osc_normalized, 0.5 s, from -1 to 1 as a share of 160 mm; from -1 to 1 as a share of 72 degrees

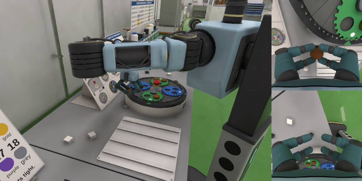R 383 -309 155, 0 0 -100, -99 -11 0, 19, tips 19 -17 109, 19 18 109, -19 17 109, -19 -17 109. L 344 221 95, 1 1 -100, -87 -49 -1, 6, tips 19 11 108, 19 -11 108, -19 -10 107, -19 10 107. Base. Camera -222 680 503, 66 -58 -47, -65 -76 3

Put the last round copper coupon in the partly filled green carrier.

[0.000, -0.005, -0.002, 0.000, 0.000, 0.000, 0.66, 0.000, 0.000, 0.000, 0.000, 0.000, 0.000, 0.000, 0.000, 0.000, 0.000, 0.000, 0.000, -0.164, -0.408, -0.102, 0.001, -0.002, -0.055, 1.00, 0.000, 0.000, 0.000, 0.000, 0.000, 0.000, 0.000, 0.000, 0.000, 0.000, 0.000, 0.000, 0.000, 0.000, 0.000]
